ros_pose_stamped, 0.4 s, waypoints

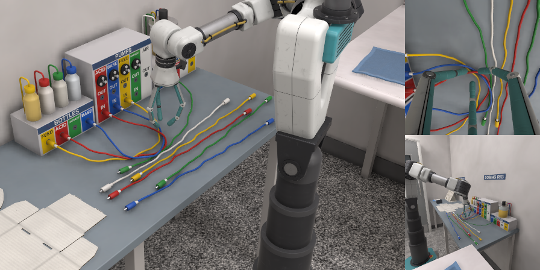R 501 -212 837, 7 -1 -100, -75 66 -6, 29, tips 0 -20 200, 18 11 200, -18 11 200. Base. Camera -275 1092 1795, 37 -75 -55, -89 -46 3
pose: {position: {x: 0.5013, y: -0.2121, z: 0.8370}, orientation: {x: -0.415, y: 0.909, z: -0.018, w: 0.028}}
gripper: {position: 0.0286}
thumb: {thumb_x: 0.0000, thumb_y: -0.0203, thumb_z: 0.1996}
index: {index_x: 0.0180, index_y: 0.0105, index_z: 0.1998}
middle: {middle_x: -0.0182, middle_y: 0.0106, middle_z: 0.1997}
base: {forward: 0.0000, left: 0.0000, turn_left: 0.000}

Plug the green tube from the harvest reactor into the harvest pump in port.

pose: {position: {x: 0.4594, y: -0.0980, z: 0.8313}, orientation: {x: -0.584, y: 0.812, z: 0.002, w: 0.001}}
gripper: {position: 0.0285}
thumb: {thumb_x: 0.0000, thumb_y: -0.0209, thumb_z: 0.1994}
index: {index_x: 0.0184, index_y: 0.0106, index_z: 0.1996}
middle: {middle_x: -0.0180, middle_y: 0.0106, middle_z: 0.1997}
base: {forward: 0.0001, left: 0.0001, turn_left: 0.000}
